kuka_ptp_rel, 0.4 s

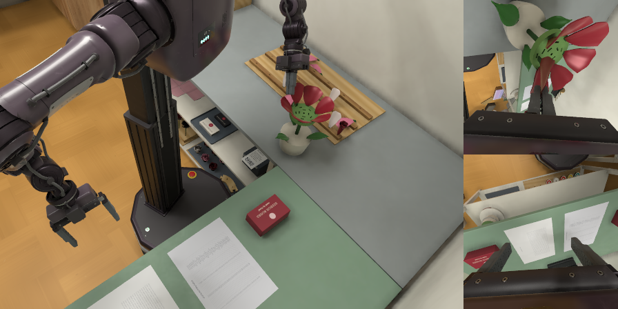R joints -41 103 -82 119 60 -10 105, 69 -450 962, 42 0 -91, 42 89 19, 110. L joints 28 102 -90 123 2 17 -10, 289 276 1007, 38 -63 -68, 81 -13 57, 2. Torso joints 916. Base. Camera 507 -614 1822, -25 54 -81, 86 51 8

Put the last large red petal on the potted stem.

L: PTP_REL {A1 -0.80, A2 -2.74, A3 -0.76, A4 -2.31, A5 1.22, A6 -0.59, A7 -0.88}
L: GRIP(0.3)
